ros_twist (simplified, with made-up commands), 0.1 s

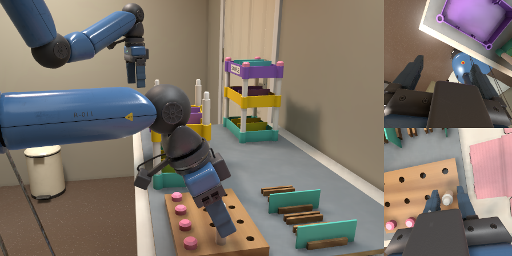R 411 -278 76, 40 -12 -91, -29 -96 0, 36. L 487 412 217, 0 0 -100, 0 -100 0, 94. Base. Camera 138 -688 394, 44 85 -29, 89 -46 0

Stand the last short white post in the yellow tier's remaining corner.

right_twist: {linear: {x: 0.000, y: 0.000, z: 0.000}, angular: {x: 0.00, y: 0.00, z: 0.00}}
right_gripper: {position: 0.000}
left_twist: {linear: {x: 0.000, y: 0.000, z: 0.000}, angular: {x: 0.00, y: 0.00, z: 0.00}}
left_gripper: {position: 0.094}
cmd_vel: {linear: {x: 0.000, y: 0.000}, angular: {z: 0.00}}
